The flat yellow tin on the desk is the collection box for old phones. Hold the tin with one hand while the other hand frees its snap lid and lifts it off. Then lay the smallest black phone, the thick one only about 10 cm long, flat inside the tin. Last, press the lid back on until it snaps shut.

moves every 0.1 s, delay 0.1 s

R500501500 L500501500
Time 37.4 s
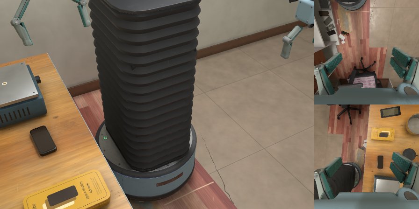C540 R451582409528590467416506445120e391524468 L601611442500600500588500547120e574573492

R501501500500500499500
R506500498499498496500
R514498495498495491500
R522494491496492485500
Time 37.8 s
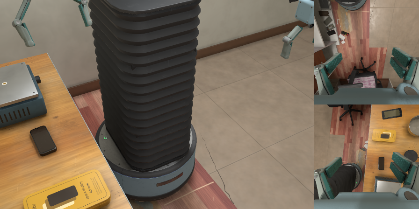C540 R452581409530589467417507444120e390525468 L601611442500600500588500547120e574573492

R529489487493491478500
R533481481489490472500
R533473475484491468500
R529463467479494463500e493559491
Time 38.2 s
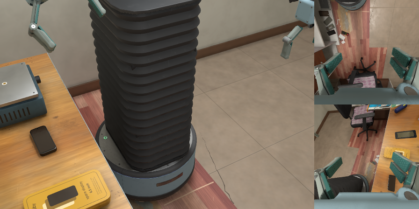C540 R465575402564568464433526431120e387535466 L601611442500600500588500547120e574573492

R520456459476500460500e498565492
R505455451474508459500e506570491
R487461444474518461500
R469476438477528463500
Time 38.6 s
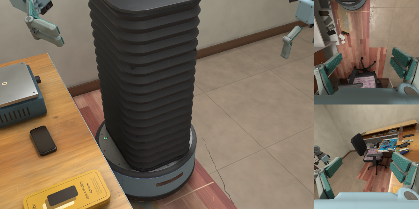C540 R470557384584509447447532421120e387560463 L601611442500600500588500547120e574573492

R456498437484536467500
R449529439495542474500
R453560447506544481500
R467590458518541488500
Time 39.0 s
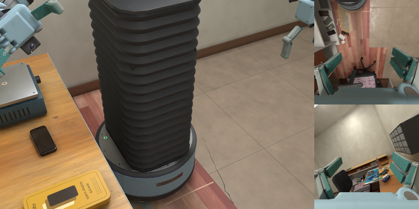C540 R452560358543469415428545447120e400589460 L601611442500600500588500547120e574573492

R486614472529536494500
R504617487536531502500
R513601497539527512500
R514574504538523520500
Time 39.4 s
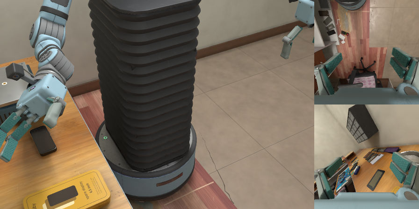C540 R447605347493507400417556509120e426609461 L601611442500600500588500547120e574573492

R512545510535518523500
R513526515532513521500
R515514518528509518500
R515507518524506514500
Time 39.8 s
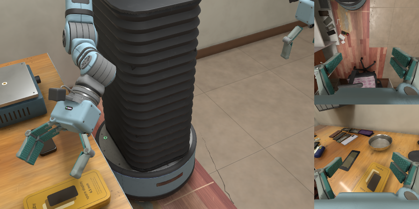C540 R452622352462544418413513547120e450608455 L601611442500600500588500547120e574573492

R514503516519504511500
R511501512514503508500
R506500508509502504500
hold
